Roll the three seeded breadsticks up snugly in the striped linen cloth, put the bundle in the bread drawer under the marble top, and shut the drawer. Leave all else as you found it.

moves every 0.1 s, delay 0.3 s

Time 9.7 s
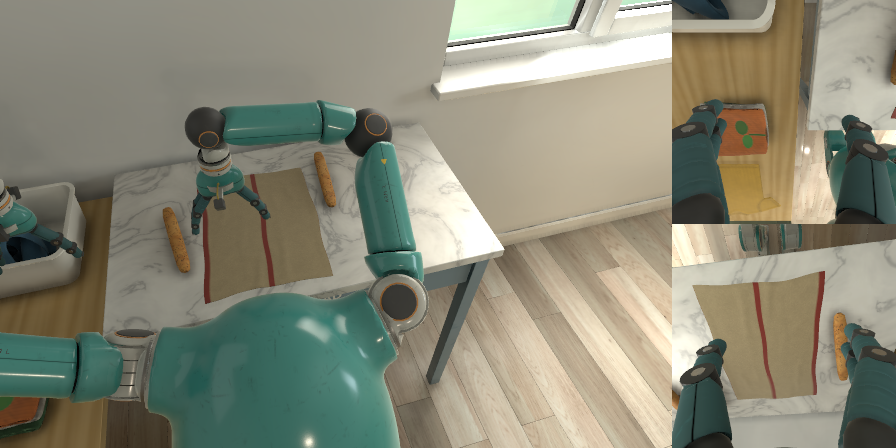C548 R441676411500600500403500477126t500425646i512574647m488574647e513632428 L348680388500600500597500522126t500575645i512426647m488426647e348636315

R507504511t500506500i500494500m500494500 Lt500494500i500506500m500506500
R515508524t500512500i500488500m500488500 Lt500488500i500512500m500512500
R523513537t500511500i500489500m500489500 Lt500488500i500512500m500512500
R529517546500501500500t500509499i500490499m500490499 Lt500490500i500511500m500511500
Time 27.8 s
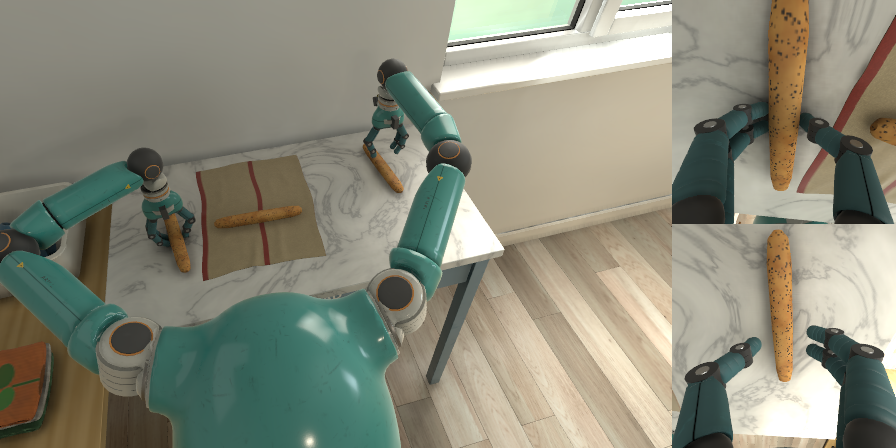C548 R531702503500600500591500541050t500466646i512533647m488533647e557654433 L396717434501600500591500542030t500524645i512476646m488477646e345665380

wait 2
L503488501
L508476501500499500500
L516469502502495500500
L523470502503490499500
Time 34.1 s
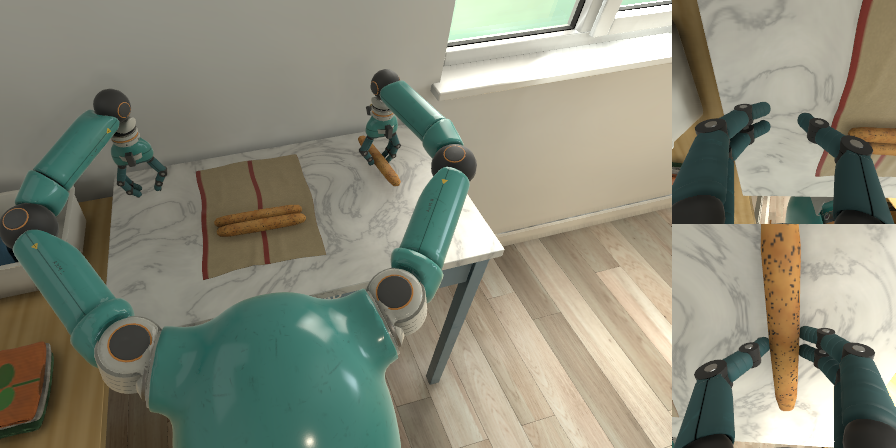C548 R523704497500600500588500548030t500477645i512524646m488523647e559654432 L380695456500600500597501525029t500524646i512477647m488477647e355657388

R447500464499473500500
R447500464500473500500
R447500465500472501500
R448500465499472501500
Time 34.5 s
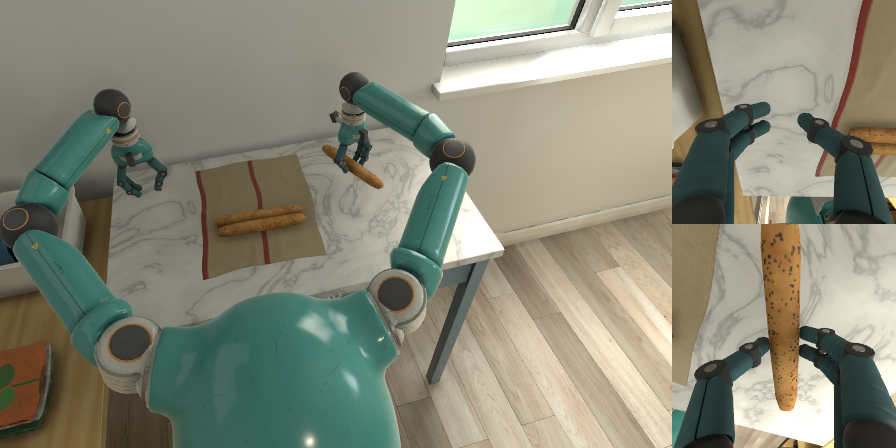C548 R502702483500600500564500577030t500477645i512524646m488523647e557651432 L380695456500600500597501525029t500524646i512477647m488477647e355657388

R448500465499473500500e472495507
R448500465500473500500
R448499466500473501500
R448499466500474501500
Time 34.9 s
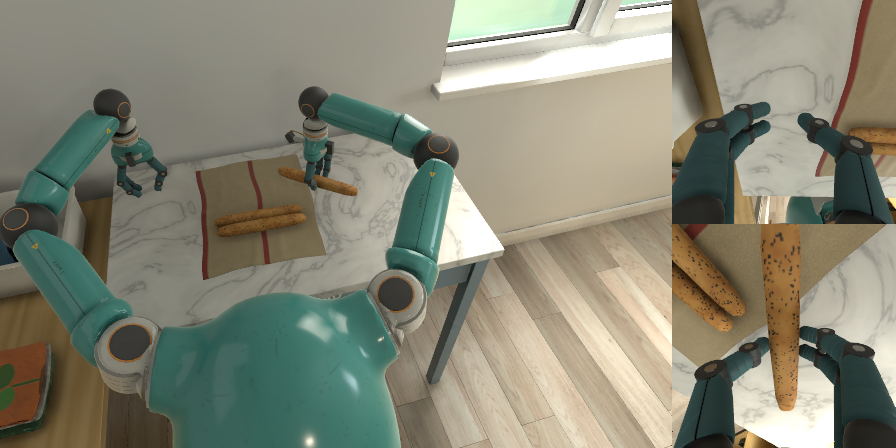C548 R479702467500600500526500596030t500477645i512524646m488523647e546650435 L380695456499600500597501525029t500524646i512477647m488477647e355657388

R451500468500475500500e461498503
R462505475500480500500e468498501
R473511482499487500500
R483515489499494501500
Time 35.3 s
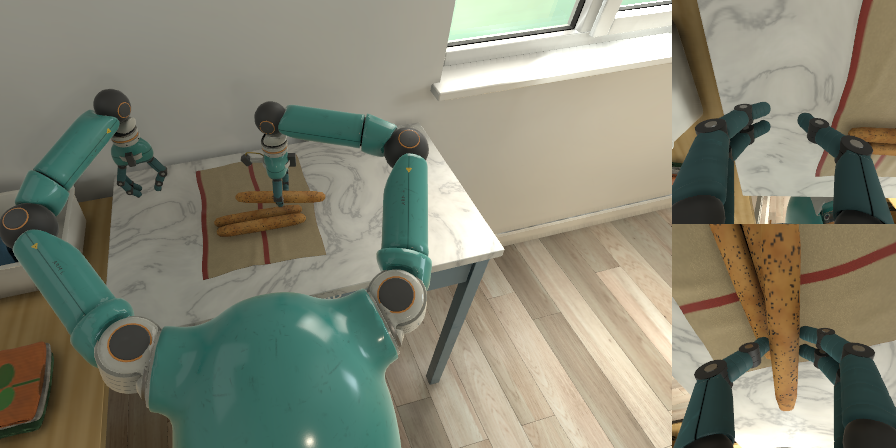C548 R456702452500600500487500599030t500477645i512524646m488523647e530649438 L380695456499600500597501525029t500524646i512477647m488477647e355657388

R491517494
R497511498
hold
hold
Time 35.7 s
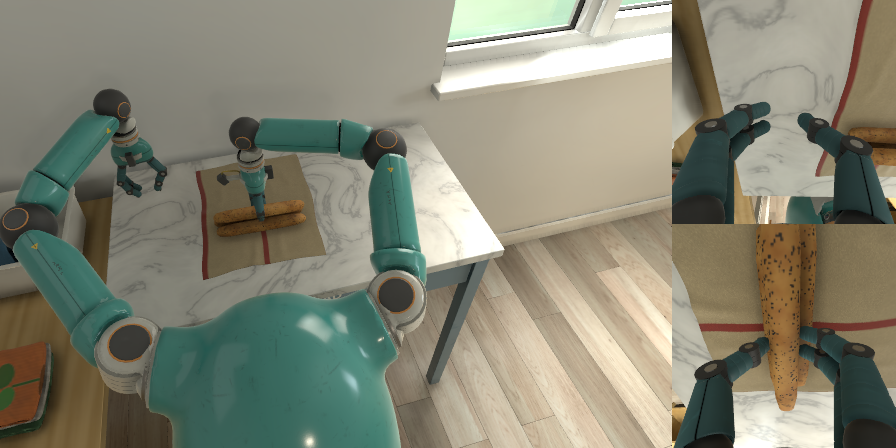C548 R448708447500600499475501597030t500477645i512524646m488523647e523652438 L380695456500600500597501525029t500524646i512477647m488477647e355657388

hold
R500500500t500504499i500497499m500496499
Rt500501500i500499500m500499500
Rt500498500i500502500m500502500
Rt500497500i500503500m500503500
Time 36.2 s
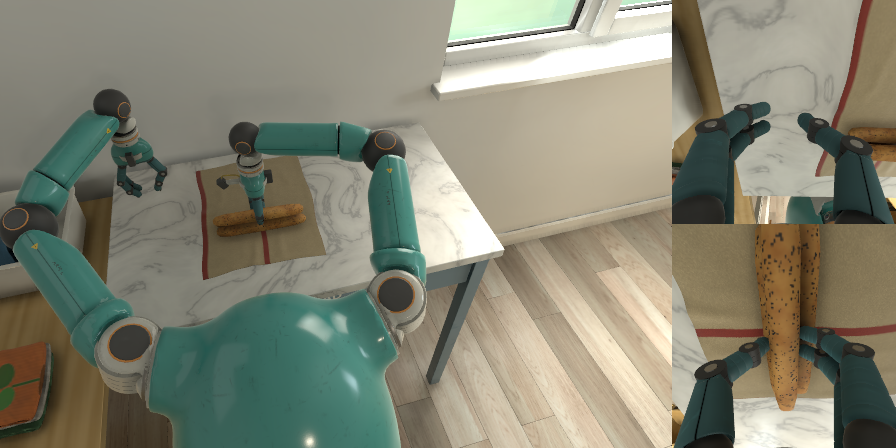C548 R448709447500600499475501597030t500476645i512524646m488523647e523652439 L380695456500600500597500525029t500524646i512477647m488477647e355657388

Rt500497500i500504500m500504500
hold
Rt500498500
Rt500498500
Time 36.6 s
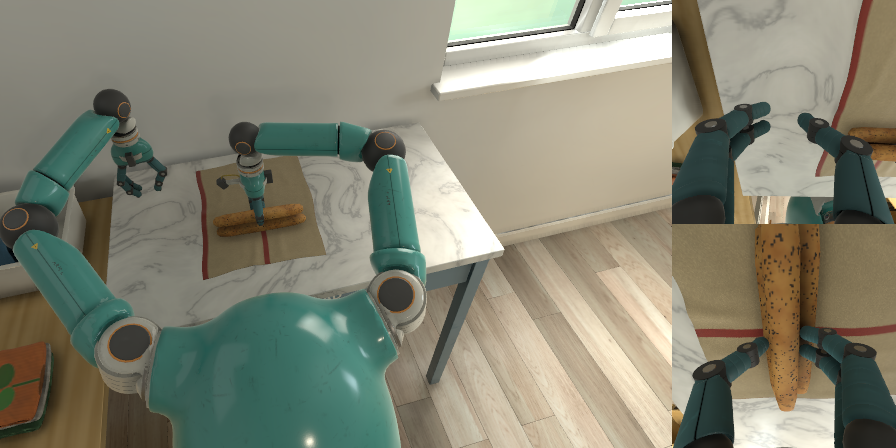C548 R448709447500600499475501597036t500473645i512526646m488526647e523652439 L380695456500600500597500525029t500524646i512477647m488477647e355657388

R500493500t500497500i500501500m500502500
R500481500
R503477509501493500500t500505500i500496500m500495500 L503501503
R507482523501481500500t500505500 L508503508
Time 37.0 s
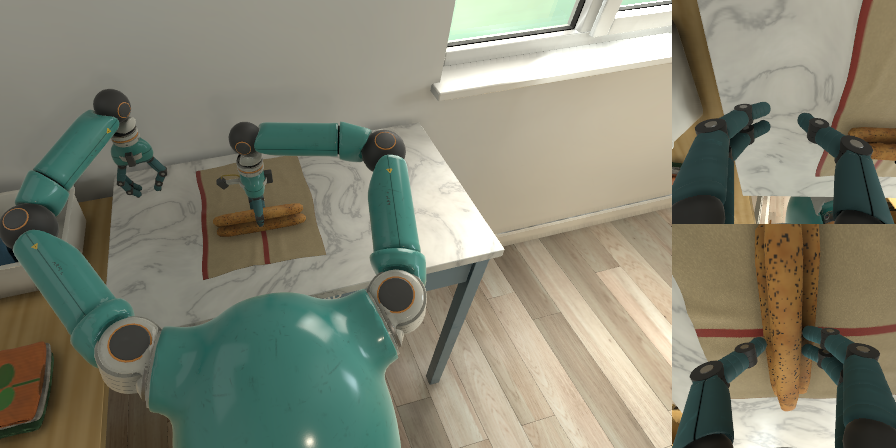C548 R448707447500600499475501597041t500470645i512528646m488528647e523652438 L380695456500600500597501525029t500524646i512477647m488477647e355657388

R511491535500471500500t500505500i500496500 L515507515
R513501543500465500500i500499500e501508503 L521510521
R514506546500461500500t500505499i500496500m500496499 L526511525
R514506546501460500500t500501500i500499500m500498500 L529512527
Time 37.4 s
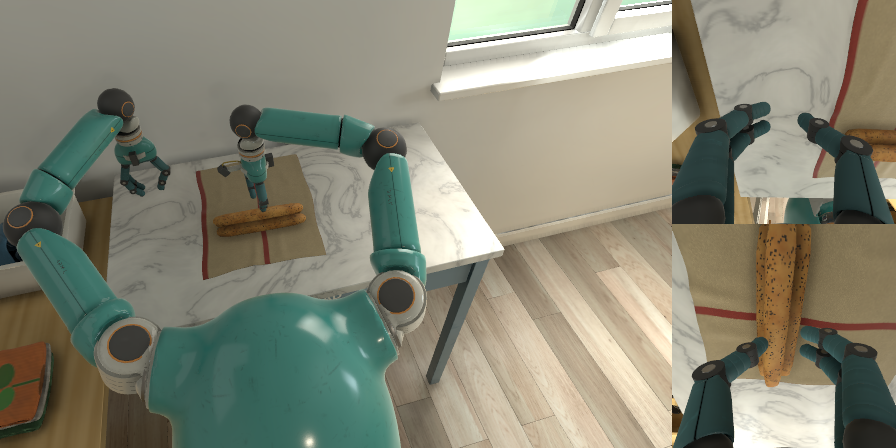C548 R450700455500600500452500588033t500475645i512525646m488524647e523651438 L383696459500600500597500525029t500524646i512477647m488477647e358658392

R514507546501460500500i500499500m500501500 L530513528
R514507547501459500500m500501500 L530514529
R514507546501460500500m500501500 L528513527
R514506545501461500500t500499500 L525511524
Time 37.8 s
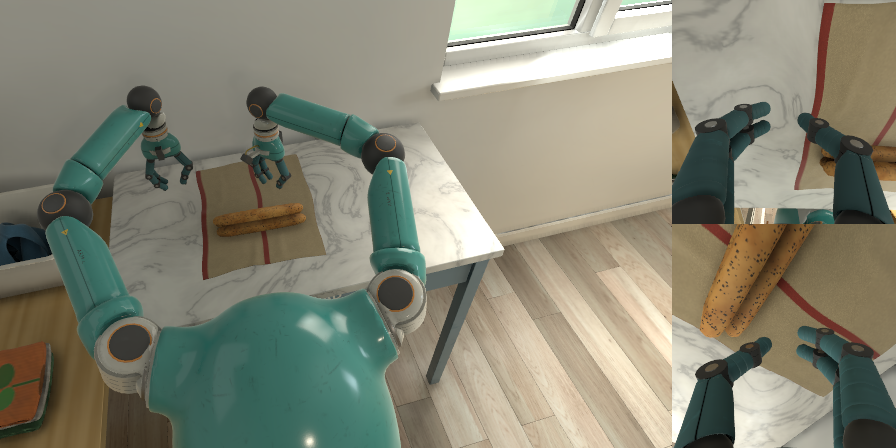C548 R456703475499600499412500547028t500477645i512523646m488522647e522656440 L395701470499600500597501524029t500524646i512477647m488477647e370660402

R512505540502465500500 L520508519
R509504533502471500500 L515506514
R506502522501480500500 L509504509
R503501510 L504502504500500500500
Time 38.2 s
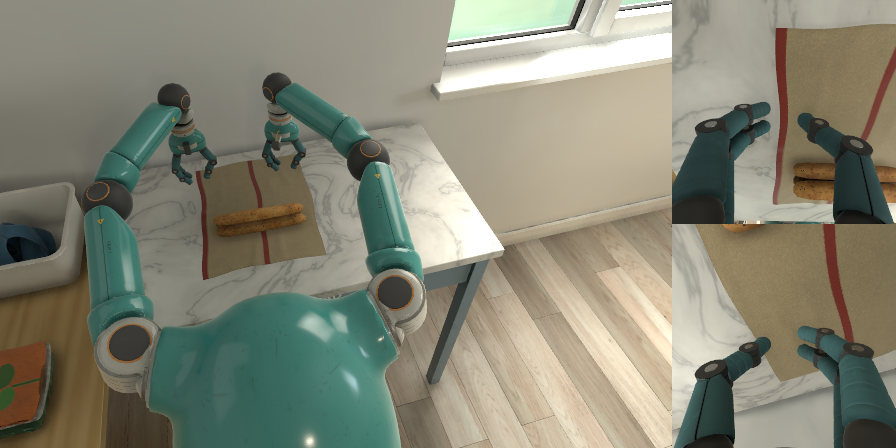C548 R462706494499600499400499493030t500476645i512523646m488523647e512660440 L406706481499600500597501524029t500524646i512477647m488477647e386662410

R500500503501498499500
hold
hold
hold
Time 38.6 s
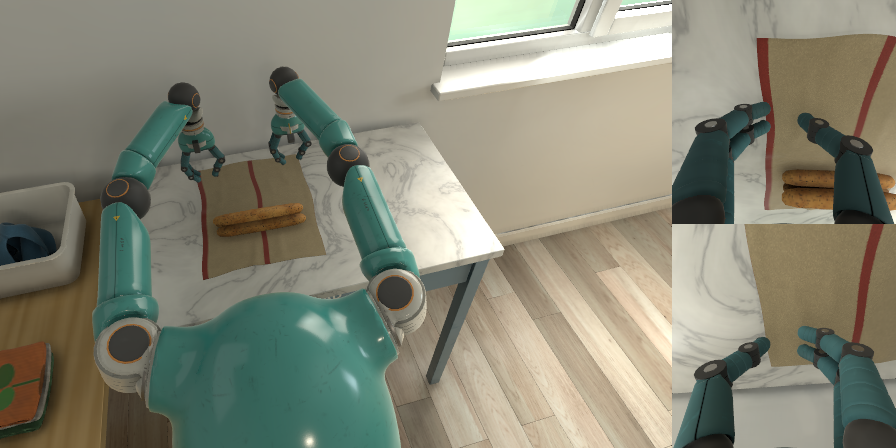C548 R464707500500600499403500475030t500476645i512523646m488523647e504661438 L408707483499600500597501524029t500524646i512477647m488477647e391662412

R502496491 L502497492
R505493481e541491508 L505493482
R508491473 L506489475
R508489465 L509486467
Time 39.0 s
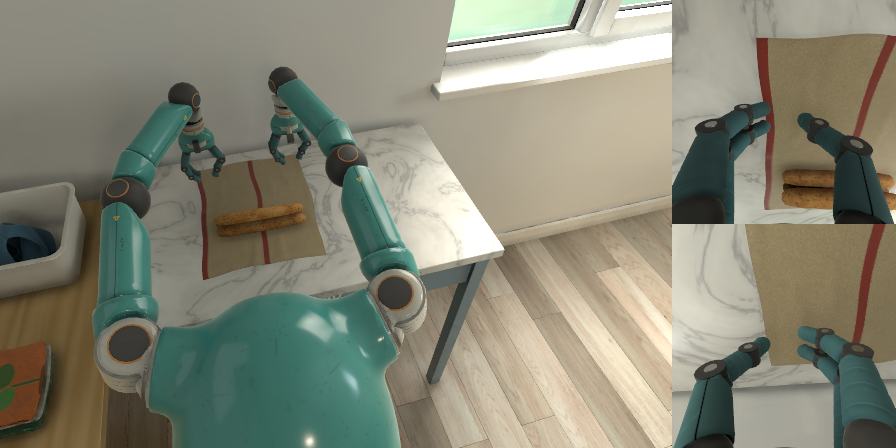C548 R464706499500600500403500475030t500476645i512523646m488523647e507661439 L409706482499600500597501524029t500524646i512477647m488477647e389662411

R509487459 L510484461
R511487452 L512485454500500500500
R513487445e542490494 L515486447
R515490440e541489491 L516490442
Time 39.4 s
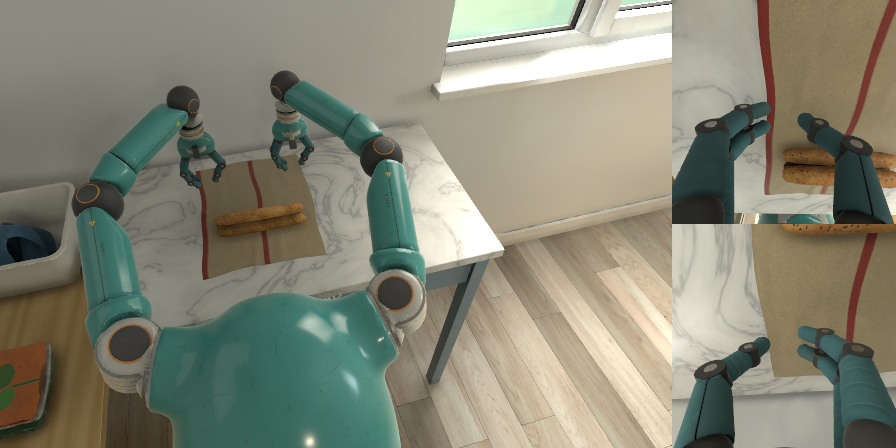C548 R468701485500600501403500475030t500476645i512523646m488523647e527657440 L412701468499600500597501525029t500524646i512477647m488477647e375660405

R515494438e537492490 L516494439e475491479
R515500438e531496491 L516501439499500500500
R515504439e528495490 L517506441
R516511441498500500500 L516513443
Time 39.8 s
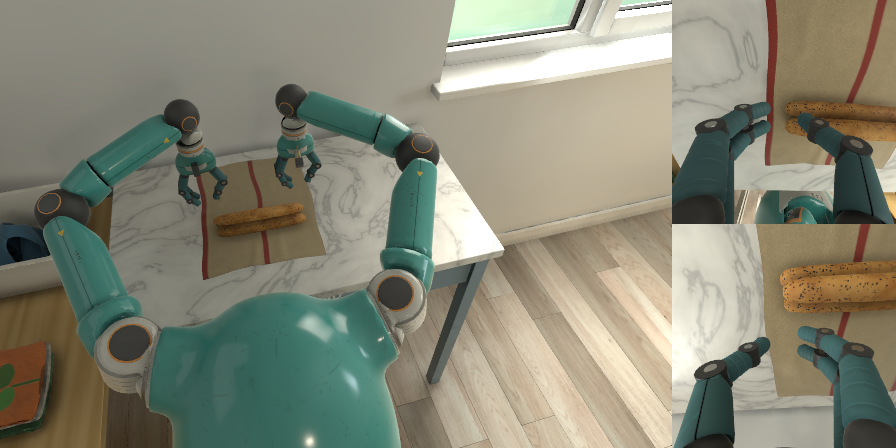C548 R474697460500600501403500475030t500476645i512523646m488523647e545653437 L419697443499600501597500525029t500524646i512477647m488477647e363657396

R515518444 L515518445499500500500
R513521454 L513519455
R509517468 L510516468
R505511482 L506510481
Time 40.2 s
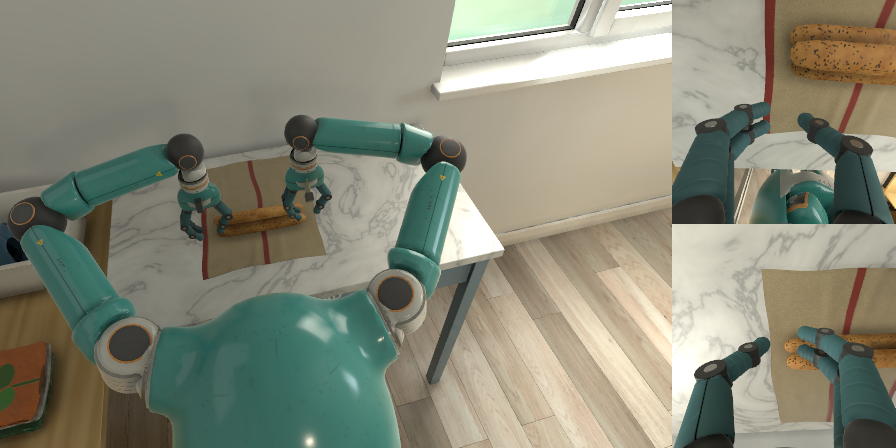C548 R481701435500600501403500476030t500476645i512523646m488523647e556652433 L425702418499600501597501525029t500524646i512477647m488477647e357656390

hold
R500500499
hold
hold
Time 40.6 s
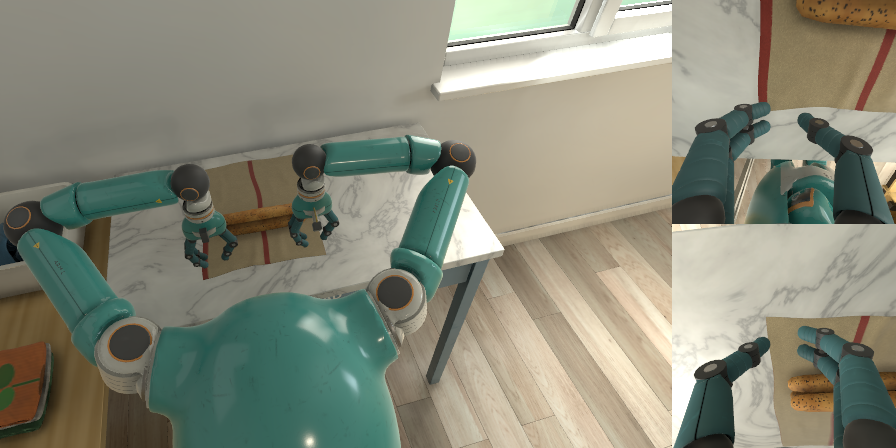C548 R484706425500600500403500476030t500476645i512523646m488523647e559654432 L428707408499600500597501525029t500524646i512477647m488477647e356657390

R498506498 L499507501
R496516494 L497517502
R496522494 L497522502
R498522497e498507503 L498521501
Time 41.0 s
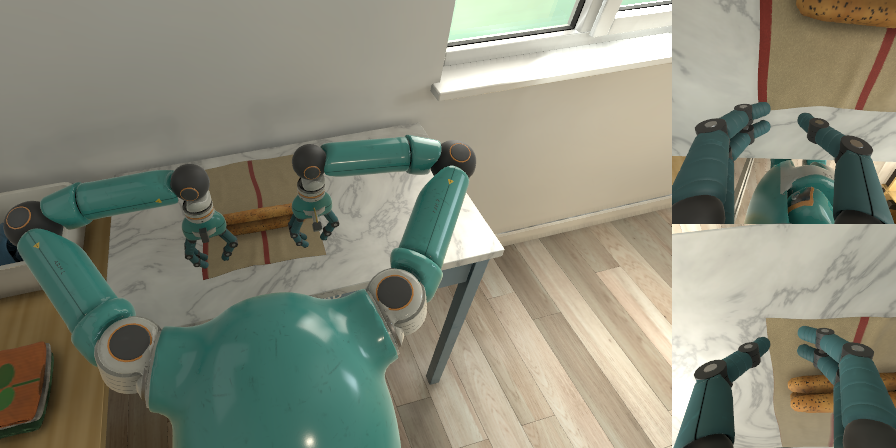C548 R483707425500600500403500476030t500476645i512523646m488523647e558654432 L428708409499600500597501525029t500524646i512477647m488477647e356658390

R500515499 L500514501501500500500
L500506500
R500501500
hold
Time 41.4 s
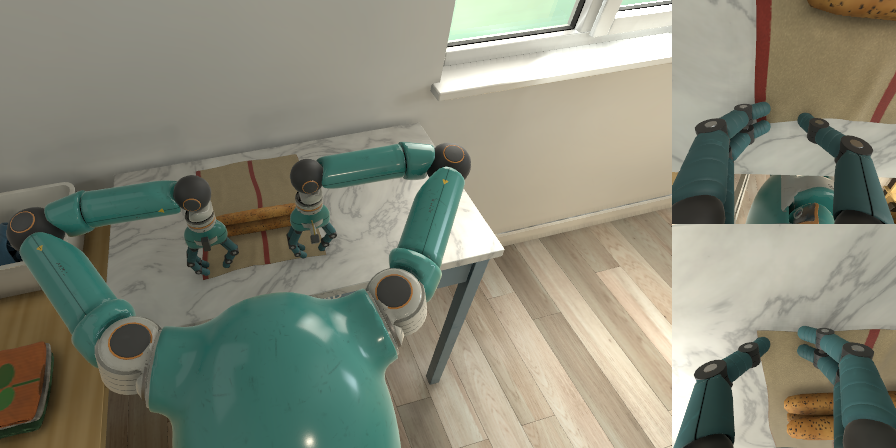C548 R482716423500600500403500475030t500476645i512523646m488523647e557657433 L427716409500600500597500525029t500524646i512477647m488477647e355662390

hold
L500501500
R500502500 L500502500
R500503500 L500503500
R500503500 L500503500
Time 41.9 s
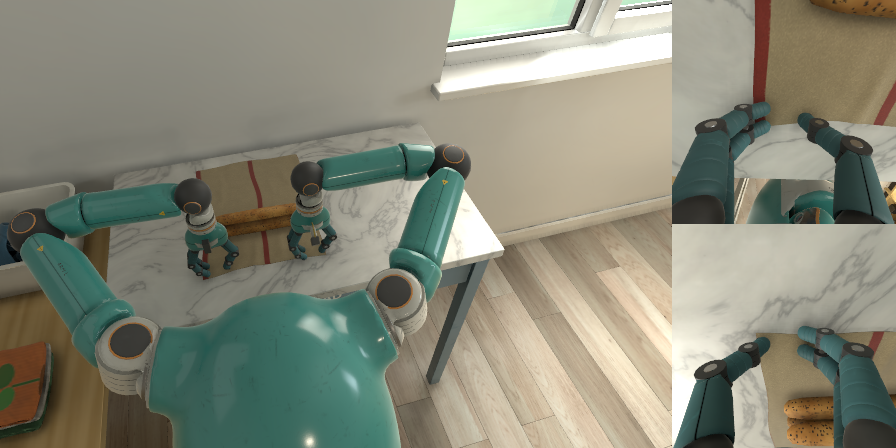C548 R482716423500600500403500475030t500476645i512523646m488523647e557657433 L427716409499600500597500524029t500524646i512477647m488477647e355663390

R500503500 L500503500
Lt500499500i500501500m500501500
R499503500t500504500i500496500m500496500 L500503501t500495500i500505500m500505500
R498503499 L502503501
R497503499i500496500m500496500 L503503501t500495500i500505500m500505500
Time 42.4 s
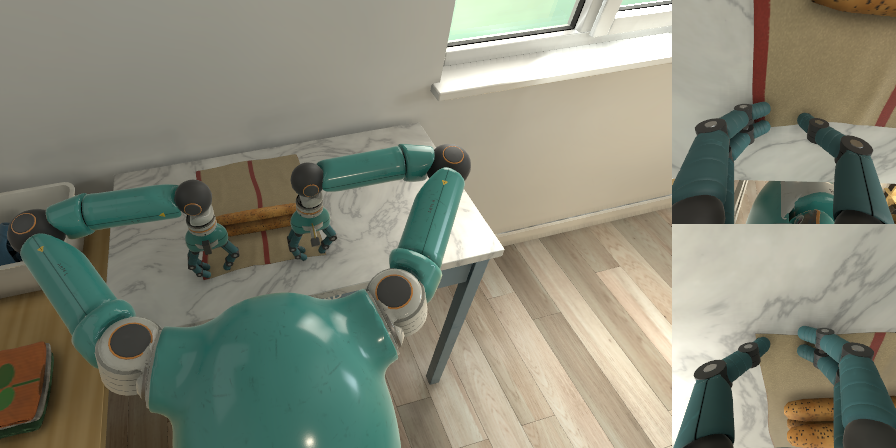C548 R482717423500600500403500475030t500476645i512523646m488522646e557657434 L427717409500600501597500524029t500524645i512477647m488477647e355663390

R497502499t500504500i500496500m500496500 L503503501t500495500i500505500m500505500
R497502499i500496500m500496500 L503503501t500496500i500505500m500504500
R497503499t500503500i500496500m500496500 L503502500t500496500i500505500m500504500
R497503500t500503501i500496501m500496501 L502502500t500496500i500505500m500504500
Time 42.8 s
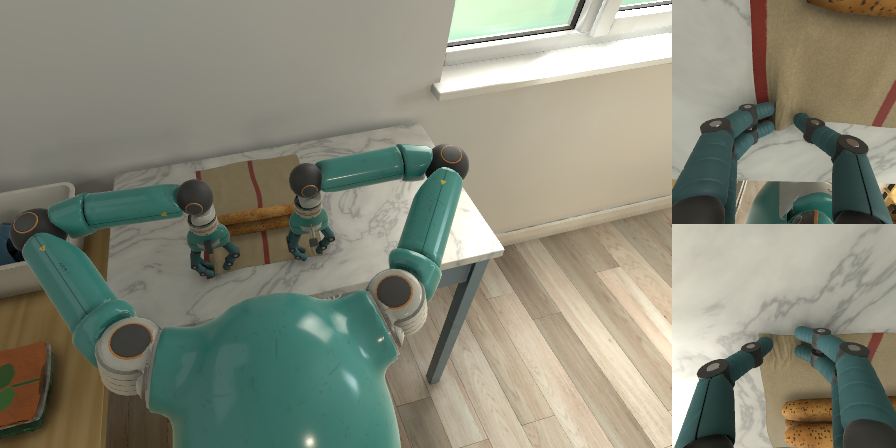C548 R481717423500600500403500476022t500480645i512519646m488518646e556657434 L428717410500600501597500525018t500518645i512483646m488483646e355663391

R497502499t500503501i500496501m500497501 L502503501t500496500i500505500m500504500
R497502499t500503501i500496500m500496501 L503503501t500496500i500505500m500504500
R496503499t500504500i500494500m500495500 L503503501t500496500i500505500m500504500
R496503499t500505500i500494500m500495500 L503502501t500497501m500504501
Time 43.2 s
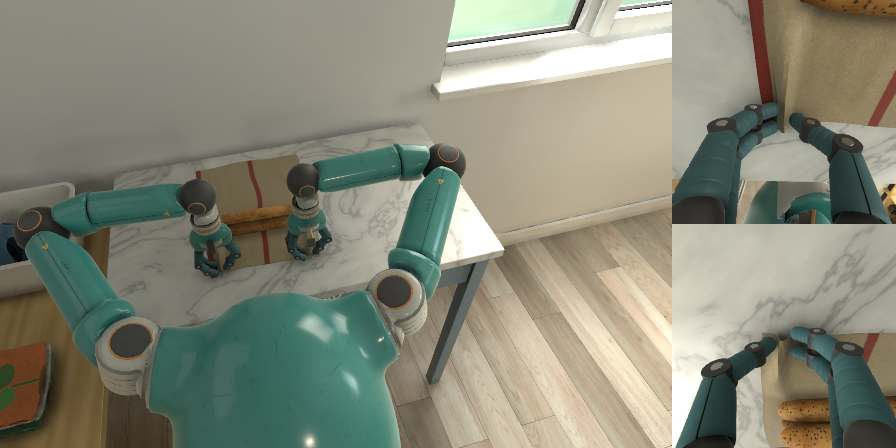C548 R480717423500600500403500475013t500484645i512514647m488513646e554657435 L429717410500600501597500525008t500513645i512489646m488488646e357663392

R497503499i500495500m500495500 L503503501t500497501i500504501m500504501
R498502500t500504501i500494500m500496501 Lt500497500i500504500m500504500
R499503500t500504500i500494499m500496500 L501503500t500496500i500505500m500505500
Rt500504500i500494500m500495500 L501503500t500495500i500506500m500506500
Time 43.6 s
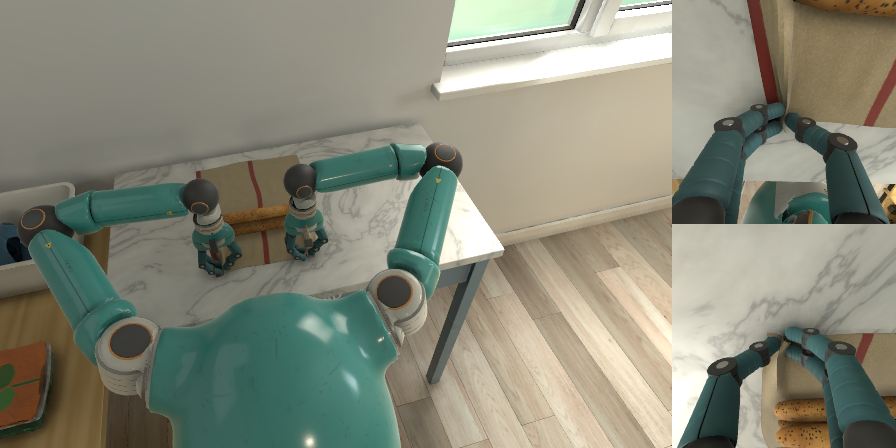C548 R478717422500600500403500475002t500489645i512508647m488508646e553657435 L430717410500600501597500524000t500509645i512493647m488492647e358663394

Rt500505500i500495500m500495500 Lt500499499i500502499m500502499
Rt500501499i500499499m500498499 Lt500491496i500508496m500507497
Rt500508497i500494497m500493497 Lt500485493i500513494m500513494
Rt500515493i500490495m500487494 Lt500481491i500516493m500515493
